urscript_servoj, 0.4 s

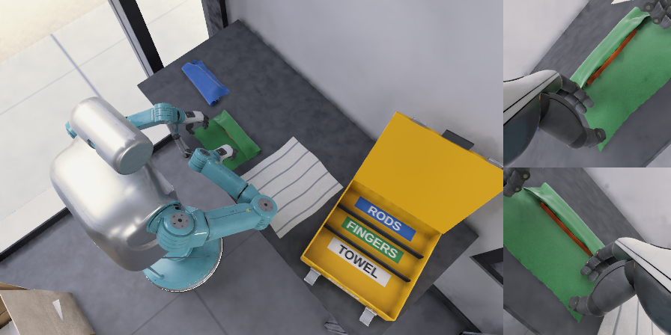R joints 66 24 -88 127 22 -103 92, 396 -44 35, -1 0 -100, 100 1 -1, 40, tips 15 19 124, 21 74 125, 4 74 125. L joints 20 28 -31 135 13 -94 32, 414 150 35, -1 1 -100, -98 20 1, 39, tips 16 -20 124, 21 -74 125, 4 -74 125. Torso joints 264. Base. Camera 118 -579 1339, 24 31 -92, 73 -69 -4
servoj([1.1515, 0.4213, -1.5354, 2.2235, 0.3758, -1.7891, 1.6130]) # right
rq_move(150) # right
set_thumb([0.015, 0.019, 0.124]) # right
set_index([0.021, 0.074, 0.125]) # right
set_middle([0.004, 0.074, 0.125]) # right
servoj([0.3442, 0.4804, -0.5437, 2.3507, 0.2273, -1.6416, 0.5602]) # left
rq_move(151) # left
set_thumb([0.016, -0.020, 0.124]) # left
set_index([0.021, -0.074, 0.125]) # left
set_middle([0.004, -0.074, 0.125]) # left
set_torso([0.264])
set_base([0.000, 0.000, 0.0000])

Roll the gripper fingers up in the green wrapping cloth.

servoj([1.1480, 0.4371, -1.5369, 2.2081, 0.3683, -1.7589, 1.6024]) # right
rq_move(149) # right
set_index([0.021, 0.075, 0.125]) # right
servoj([0.3486, 0.4707, -0.5532, 2.3246, 0.2171, -1.6218, 0.5576]) # left
set_index([0.021, -0.074, 0.126]) # left
